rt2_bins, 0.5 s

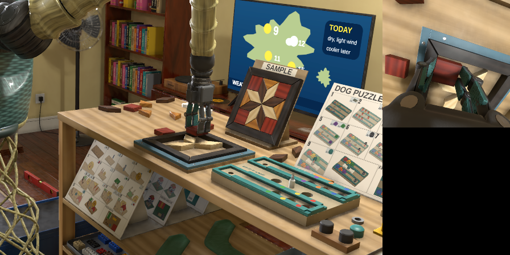R 627 -398 966, 0 0 -100, -13 -99 0, 53. Base. Camera -739 -1576 1486, 72 64 -28, 68 -73 7

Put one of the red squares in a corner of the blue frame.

0 128 128 116 128 128 128 155 128 128 128
